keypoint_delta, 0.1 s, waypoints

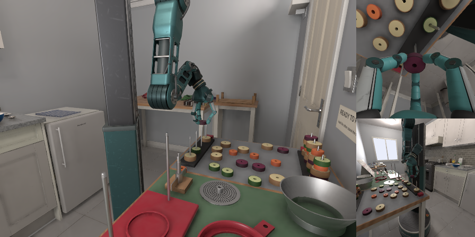R 108 230 861, -1 100 0, -94 -1 33, 38, tips 0 -28 152, 21 12 151, -26 15 152. Base. Camera 1231, 0 25 97, 100 2 0

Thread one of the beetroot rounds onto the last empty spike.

R500510495486500505514500495t499523490i479489489m528480484 B500500500
